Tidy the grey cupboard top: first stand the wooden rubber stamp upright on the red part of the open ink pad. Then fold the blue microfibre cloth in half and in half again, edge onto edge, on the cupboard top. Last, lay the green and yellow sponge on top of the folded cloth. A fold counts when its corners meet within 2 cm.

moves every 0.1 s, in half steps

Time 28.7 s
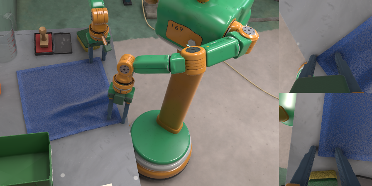C554 R488756471498600504407500464040e482693519 L509755403494596474402500521040e561684416

hold
hold
R500502498
R501502496
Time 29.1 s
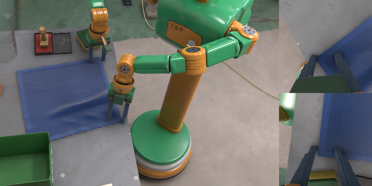C554 R488757471498600504407500464040e481693519 L509755403494596474402499521040e561684416

R501502496
R500502498
hold
L504510501
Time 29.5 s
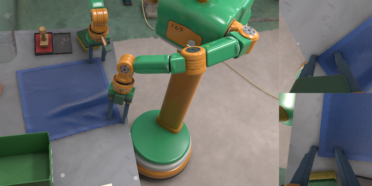C554 R488757471498600504407500464040e481693518 L509755403494596474402499521040e561684416

R502502500500500500460 L504510501500500498490
L504510501500500498490
L504510501500500500490
R502504498 L504510501502500500490
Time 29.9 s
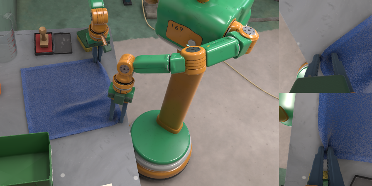C554 R488757471498600503407499464006e481693519 L509755403494596473402500521021e561684417

L504510499502500500490
L502510498502500498490
L502510498500500498492
L502510500500500500494
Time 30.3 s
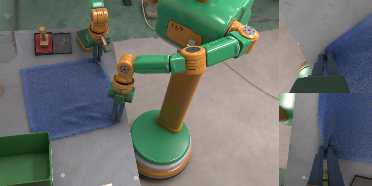C554 R488757471498600503407499464007e481693518 L509755403494596474402500521005e561684417

hold
hold
hold
hold
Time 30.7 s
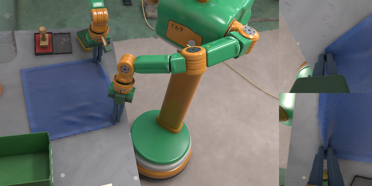C554 R488757471498600503407499464007e481693518 L509755403494596474402499521005e561684416

L504510499500500498490
hold
hold
hold
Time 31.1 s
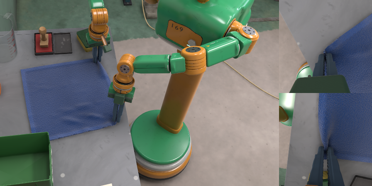C554 R488757471498600503407499464006e481693518 L509755403494596473402500521004e561684416

hold
hold
R512484500503498496500 L512490502504496499500
R522462499503498492500 L524468504506492499500
